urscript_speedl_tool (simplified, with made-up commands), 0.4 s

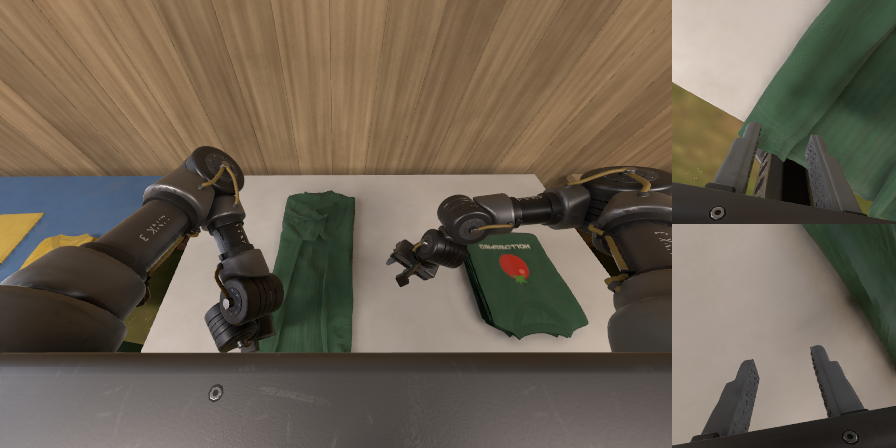R 185 625 279, -21 95 22, -82 -29 50, 46. L -205 653 96, -6 100 4, 95 4 31, 40. Base. Head 0 55. Camera 750, 0 82 57, 100 0 0

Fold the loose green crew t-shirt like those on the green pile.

right: speedl(in_tool([-0.049, 0.077, 0.006, 0.10, -0.19, 0.70]), a=5)
right: rq_move(149)
left: speedl(in_tool([0.197, 0.034, -0.031, -0.23, 0.08, -1.07]), a=5)
left: rq_move(154)
set_base([0.000, 0.000, 0.000])
set_head([0.00, 0.00])
